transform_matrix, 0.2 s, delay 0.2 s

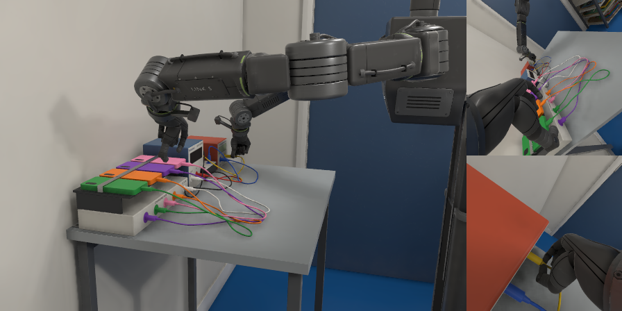R 621 -373 844, 18 17 -97, -1 -98 -18, 0, tips 14 32 90, 16 45 92, 5 37 57, -8 34 51, -17 33 46. L 562 317 1022, 21 -6 -98, 1 100 -6, 38, tips 13 -4 96, 13 -74 97, 5 -37 62, -8 -34 55, -18 -33 50. Base. Camera 178 1184 1255, 27 -93 -24, -96 -28 1
right matrix: 0.984 -0.008 0.177 0.621 -0.039 -0.984 0.172 -0.373 0.172 -0.177 -0.969 0.844; gripper: 0.000; thumb: 0.014 0.032 0.090; index: 0.016 0.045 0.092; middle: 0.005 0.037 0.057; ring: -0.008 0.034 0.051; little: -0.017 0.033 0.046
left matrix: -0.978 0.011 0.208 0.562 -0.003 0.998 -0.063 0.317 -0.208 -0.062 -0.976 1.022; gripper: 0.038; thumb: 0.013 -0.004 0.096; index: 0.013 -0.074 0.097; middle: 0.005 -0.037 0.062; ring: -0.008 -0.034 0.055; little: -0.018 -0.033 0.050
base: 0.000 0.000 0.000

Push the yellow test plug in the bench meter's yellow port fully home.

right matrix: 0.984 -0.007 0.176 0.626 -0.038 -0.984 0.173 -0.373 0.172 -0.177 -0.969 0.844; thumb: 0.015 0.041 0.085; index: 0.018 0.034 0.085; middle: 0.005 0.037 0.054; ring: -0.008 0.034 0.049; little: -0.018 0.033 0.044
left matrix: -0.978 0.011 0.207 0.563 -0.003 0.998 -0.063 0.317 -0.208 -0.062 -0.976 1.022; little: -0.017 -0.033 0.050
